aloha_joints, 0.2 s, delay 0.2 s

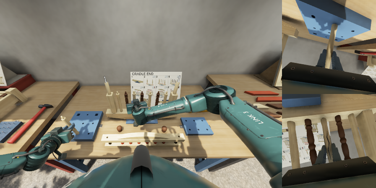R joints 77 11 -113 97 6 -70 106, 541 44 186, 86 19 -47, -22 98 0, 18. L joints 66 86 -124 122 -37 -52 126, 395 413 136, 87 14 -47, -16 99 0, 18. Torso joints 364. Base. Head 0 42. Camera 114 1 639, 75 0 -67, 0 -100 0
[1.157, 1.506, -2.158, 2.122, -0.645, -0.900, 2.208, 0.17, 1.351, 0.196, -1.964, 1.690, 0.112, -1.224, 1.843, 0.17, 0.364, 0.000, 0.000, 0.000, 0.004, 0.728]

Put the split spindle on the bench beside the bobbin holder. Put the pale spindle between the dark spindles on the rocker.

[1.191, 1.582, -2.118, 2.192, -0.580, -0.857, 2.116, 0.00, 1.406, 0.208, -1.945, 1.740, 0.170, -1.246, 1.821, 0.00, 0.364, 0.000, 0.000, 0.000, 0.004, 0.728]
